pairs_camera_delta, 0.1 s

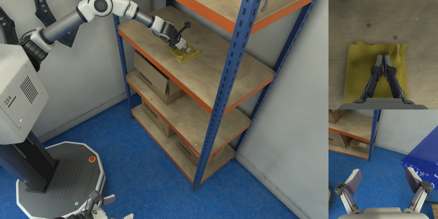R -140 333 797, 69 -5 72, 69 33 -65, 96. L 127 -333 1289, 54 19 82, 55 65 -52, 2. Camera 1763, 1 -63 -78

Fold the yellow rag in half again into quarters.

R: position x=+0 y=+0 z=+0 rotation rx=+0.0 ry=+0.1 rz=+0.0 | L: position x=-1 y=-13 z=-12 grip=-2
